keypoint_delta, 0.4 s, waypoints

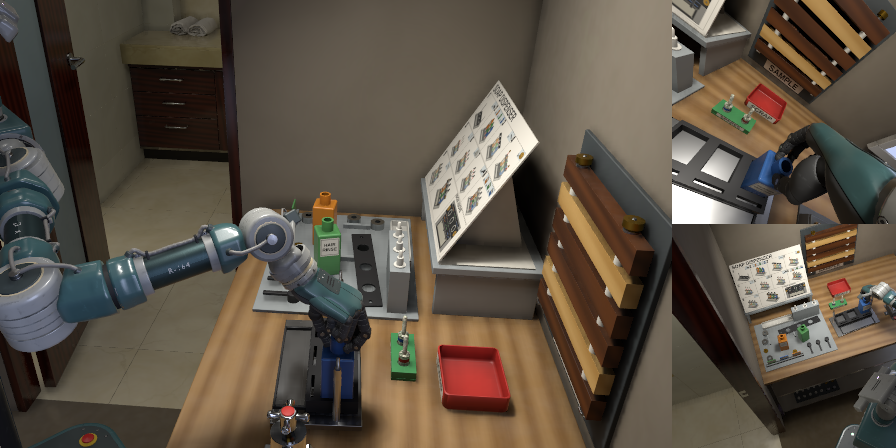R 18 617 761, 1 100 1, 99 -1 -12, 16, tips 15 32 123, 24 62 125, 5 63 124, -10 43 56, -22 41 51. Base. Camera 750, 1 47 88, 100 -2 0

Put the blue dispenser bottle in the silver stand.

R500498500511500498487501501t500499500i500501500m500501501r500500500l501499500 B500500500
